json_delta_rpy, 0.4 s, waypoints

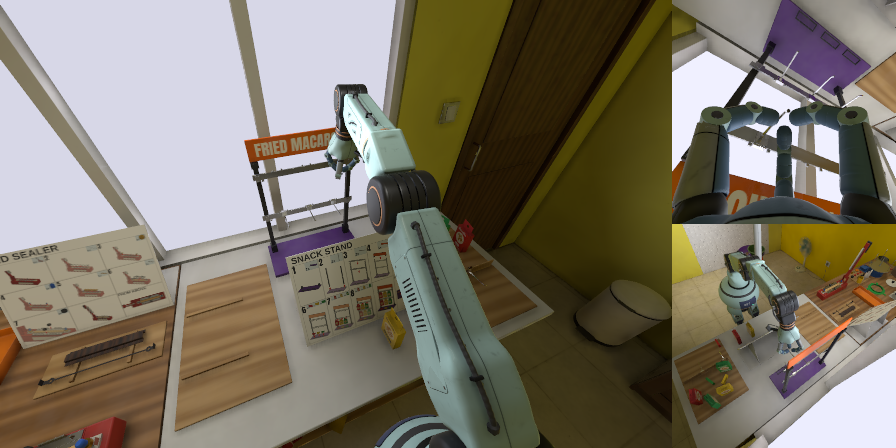R 735 -90 1165, 28 0 -96, -2 100 -1, 14, tips 0 -15 132, 13 8 132, -12 8 132. Base. Camera 47 180 1578, 70 -26 -66, -35 -94 0

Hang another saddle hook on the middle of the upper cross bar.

{"arm": {"position": {"x": -42.1, "y": -26.9, "z": 20.0}, "grip": 0.09, "thumb": {"thumb_x": 0.0, "thumb_y": -0.1, "thumb_z": -0.2}, "index": {"index_x": 0.2, "index_y": 0.0, "index_z": 0.0}, "middle": {"middle_x": -0.2, "middle_y": 0.0, "middle_z": -0.1}}}
